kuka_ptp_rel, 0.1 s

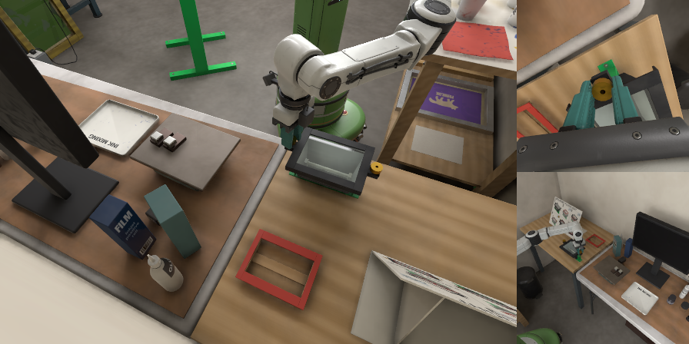R joints 49 89 82 45 -83 -95 -107, 498 -631 133, 1 0 -100, -24 97 0, 26. Torso joints 315. Base. Camera 872 -969 692, -49 31 -81, 56 83 -3

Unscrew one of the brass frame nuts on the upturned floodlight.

PTP_REL {A1 -0.20, A2 0.10, A3 0.11, A4 0.31, A5 -0.23, A6 0.14, A7 -12.00}
GRIP(0.1)
SET_torso({t1 -0.9})
